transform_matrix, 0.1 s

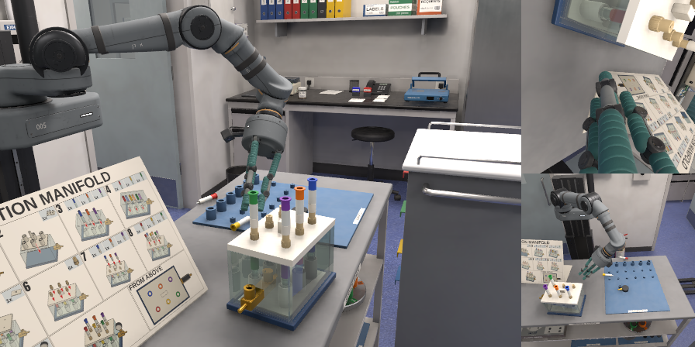R 571 129 139, 8 -69 -72, 84 -35 43, 28. Base. Camera 967 -698 509, -39 87 -31, 92 40 -3
matrix: 0.544 0.835 0.083 0.571 0.638 -0.348 -0.687 0.129 -0.545 0.426 -0.722 0.139; gripper: 0.028
base: 0.000 0.000 0.000

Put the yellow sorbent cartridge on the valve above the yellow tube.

matrix: 0.570 0.820 0.050 0.559 0.693 -0.447 -0.565 0.149 -0.441 0.357 -0.823 0.123
